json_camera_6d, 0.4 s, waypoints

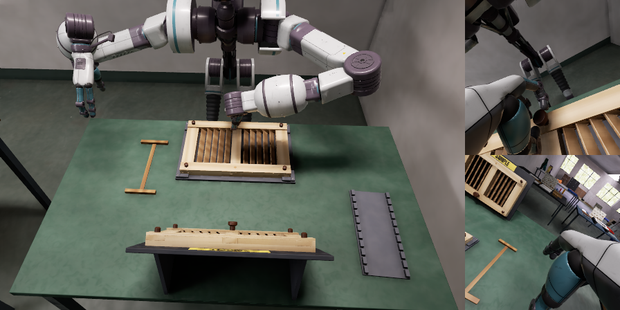R -500 -202 1188, 0 65 76, -4 76 -65, 119, tips 21 -14 152, 30 130 154, 6 130 155. L 16 -142 1433, 0 61 79, 14 78 -61, 10, tips 7 -37 133, 42 -78 135, 9 -56 86. Base. Camera 1055, 0 -65 -76
{"right": {"position": [-0.500, -0.202, 1.188], "rotation": [0.999, 0.034, -0.025, -0.042, 0.762, -0.646], "gripper": 0.119, "thumb": [0.021, -0.014, 0.152], "index": [0.030, 0.130, 0.154], "middle": [0.006, 0.130, 0.155]}, "left": {"position": [0.016, -0.142, 1.433], "rotation": [0.990, -0.112, 0.086, 0.141, 0.783, -0.605], "gripper": 0.010, "thumb": [0.007, -0.037, 0.133], "index": [0.042, -0.078, 0.135], "middle": [0.009, -0.056, 0.086]}, "base": [0.000, 0.000, 0.000]}

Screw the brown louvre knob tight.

{"right": {"position": [-0.500, -0.203, 1.188], "rotation": [0.999, 0.034, -0.025, -0.042, 0.762, -0.646], "gripper": 0.119, "thumb": [0.021, -0.013, 0.152], "index": [0.030, 0.130, 0.154], "middle": [0.006, 0.130, 0.155]}, "left": {"position": [0.017, -0.142, 1.433], "rotation": [0.990, -0.112, 0.086, 0.141, 0.783, -0.605], "gripper": 0.016, "thumb": [0.025, -0.034, 0.133], "index": [0.027, -0.081, 0.135], "middle": [0.009, -0.056, 0.087]}, "base": [0.000, 0.000, 0.001]}
